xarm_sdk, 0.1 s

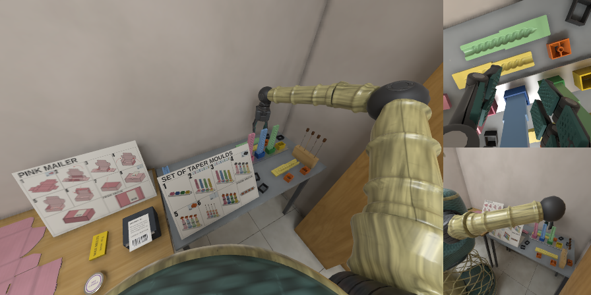R 870 -365 166, -1 1 -100, -27 -96 0, 51. Base. Camera 133 -13 721, 73 -11 -67, -15 -99 0
arm.set_servo_cartesian([870.2, -365.4, 166.5, -179.9, 0.8, -15.5])
arm.set_gripper_position(388)
base.move(0.0, 0.0, 0.0)

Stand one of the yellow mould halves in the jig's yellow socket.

arm.set_servo_cartesian([885.5, -374.2, 139.9, -179.8, 0.3, -33.5])
arm.set_gripper_position(328)
